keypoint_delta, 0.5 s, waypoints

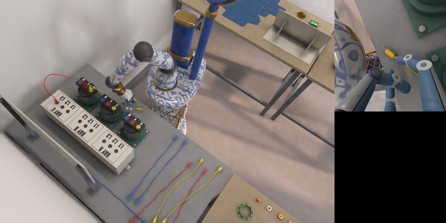R -89 1435 831, 50 86 -6, -86 50 12, 33, tips 0 28 102, 20 11 146, -20 11 147. Base. Camera 1488, 7 87 48, 100 -8 0

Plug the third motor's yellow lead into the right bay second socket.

R523534493503499500495502501t500500500i500500500m500499499 B500500500
